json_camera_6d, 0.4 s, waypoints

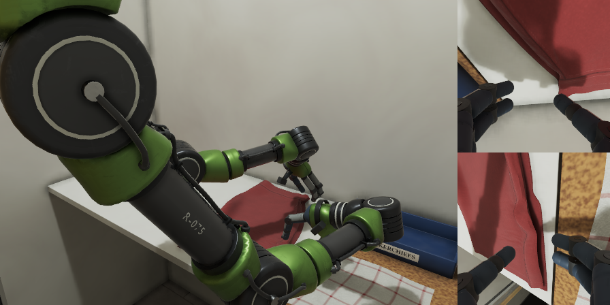R 166 227 888, -44 63 64, 68 70 -22, 43, tips 0 -30 146, 12 29 147, -12 29 147. L 257 128 1159, 41 77 49, -51 -25 82, 47, tips 0 32 146, 12 -31 147, -12 -31 147. Base. Camera 588, -1 -94 -34
{"right": {"position": [0.166, 0.227, 0.888], "rotation": [0.583, -0.336, 0.740, 0.683, 0.697, -0.221], "gripper": 0.043, "thumb": [0.000, -0.030, 0.146], "index": [0.012, 0.029, 0.147], "middle": [-0.012, 0.029, 0.147]}, "left": {"position": [0.257, 0.128, 1.159], "rotation": [-0.757, 0.588, -0.284, -0.506, -0.254, 0.824], "gripper": 0.047, "thumb": [0.000, 0.032, 0.146], "index": [0.012, -0.031, 0.147], "middle": [-0.012, -0.031, 0.147]}, "base": [0.000, 0.000, 0.000]}

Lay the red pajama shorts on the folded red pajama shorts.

{"right": {"position": [0.171, 0.207, 0.881], "rotation": [0.586, -0.318, 0.745, 0.717, 0.631, -0.295], "gripper": 0.049, "thumb": [0.000, -0.034, 0.146], "index": [0.012, 0.032, 0.147], "middle": [-0.012, 0.033, 0.147]}, "left": {"position": [0.254, 0.113, 1.142], "rotation": [-0.757, 0.578, -0.306, -0.506, -0.221, 0.834], "gripper": 0.049, "thumb": [0.000, 0.034, 0.146], "index": [0.012, -0.032, 0.147], "middle": [-0.012, -0.033, 0.147]}, "base": [0.000, 0.000, 0.000]}
